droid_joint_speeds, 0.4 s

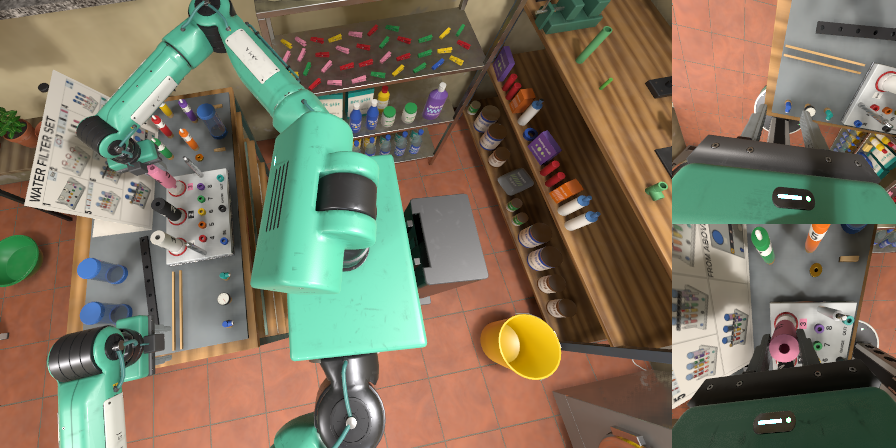R joints 104 59 -108 107 -94 88 -56, 566 -365 1067, 4 -17 -99, -97 -24 0, 37. L joints 93 38 -83 121 -83 97 89, 465 118 1130, 0 0 -100, 11 -99 0, 50. Torso joints 715. Base. Camera 73 113 1836, -2 -31 -95, -99 10 -1

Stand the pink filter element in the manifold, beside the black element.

[-0.02, 0.01, -0.01, 0.00, -0.02, -0.02, 0.00, 0.71, 0.00, 0.00, 0.00, 0.00, 0.00, 0.00, 0.00, 0.55, 0.000, 0.000, 0.000, 0.000]
